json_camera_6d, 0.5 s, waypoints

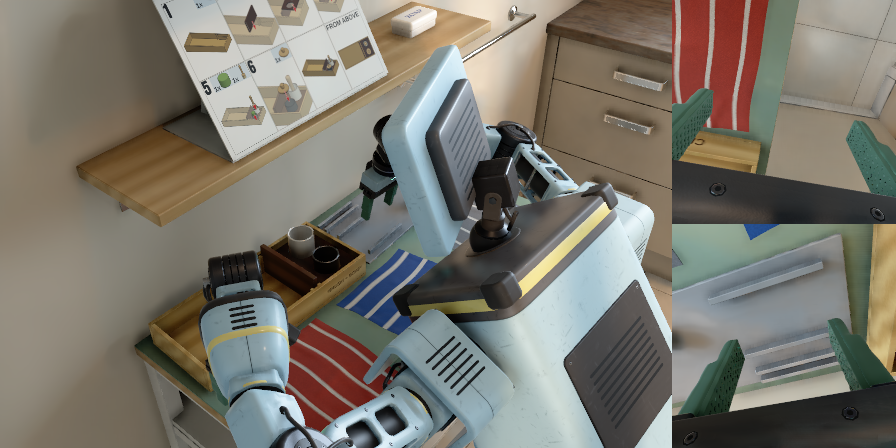R 96 -40 1599, -12 69 71, -69 45 -56, 70. L -134 241 1106, 4 79 61, -69 46 -56, 110. Base. Camera 1052, -4 -79 -61
{"right": {"position": [0.096, -0.040, 1.599], "rotation": [0.710, 0.561, -0.426, -0.694, 0.451, -0.562], "gripper": 0.070}, "left": {"position": [-0.134, 0.241, 1.106], "rotation": [0.723, 0.398, -0.565, -0.690, 0.463, -0.557], "gripper": 0.110}, "base": [0.000, 0.000, 0.000]}

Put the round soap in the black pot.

{"right": {"position": [0.170, -0.086, 1.685], "rotation": [0.722, 0.456, -0.521, -0.692, 0.457, -0.559], "gripper": 0.067}, "left": {"position": [-0.134, 0.241, 1.106], "rotation": [0.723, 0.397, -0.566, -0.690, 0.462, -0.557], "gripper": 0.110}, "base": [0.000, 0.000, 0.000]}
